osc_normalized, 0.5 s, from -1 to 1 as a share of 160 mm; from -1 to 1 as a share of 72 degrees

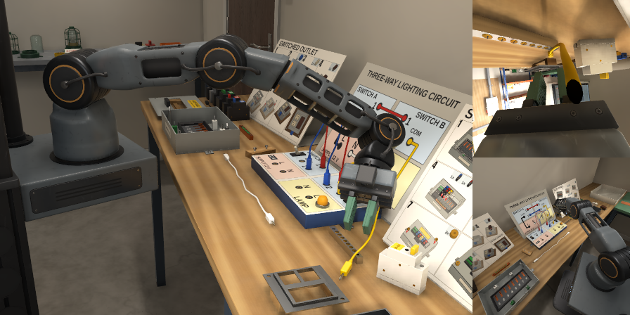R 374 -510 71, -66 -37 -65, 49 -87 -1, 23. Base. Camera -266 -1045 492, 54 77 -35, 82 -57 1

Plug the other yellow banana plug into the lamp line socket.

[-0.227, -0.128, -0.211, -0.002, 0.007, -0.007, 0.52, 0.000, 0.000, 0.000]
